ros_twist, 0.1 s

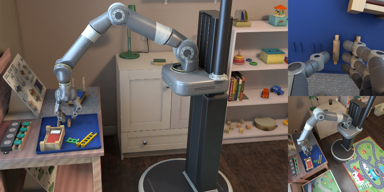R 678 -111 53, -1 0 -100, 100 -10 -1, 28, tips 0 -27 176, 30 24 178, 0 24 178, -30 24 178. Base. Camera 735 1561 933, -25 -87 -42, -96 28 1

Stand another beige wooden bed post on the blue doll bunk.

twist: {linear: {x: 0.000, y: 0.000, z: 0.000}, angular: {x: 0.01, y: 0.01, z: 0.04}}
gripper: {position: 0.029}
thumb: {thumb_x: 0.000, thumb_y: 0.000, thumb_z: 0.000}
index: {index_x: 0.000, index_y: 0.000, index_z: 0.000}
middle: {middle_x: 0.000, middle_y: 0.000, middle_z: 0.000}
ring: {ring_x: 0.000, ring_y: 0.000, ring_z: 0.000}
cmd_vel: {linear: {x: 0.000, y: 0.000}, angular: {z: 0.00}}
